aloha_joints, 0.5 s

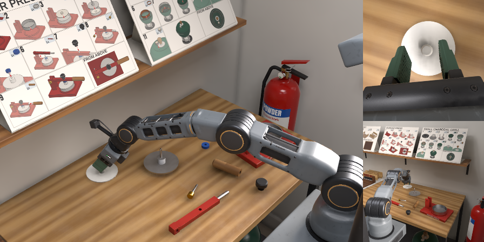R joints -20 68 43 5 33 -7, 754 265 52, 54 25 -80, 41 -91 -1, 46. Torso joints 501. Base. Camera -263 987 1068, 55 -60 -57, -74 -68 0
[-0.353, 1.188, 0.750, 0.090, 0.568, -0.129, 0.48, 0.501, 0.000, 0.000, 0.000]

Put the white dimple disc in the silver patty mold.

[-0.349, 1.308, 0.587, 0.089, 0.609, -0.129, 0.48, 0.501, 0.000, 0.000, 0.000]
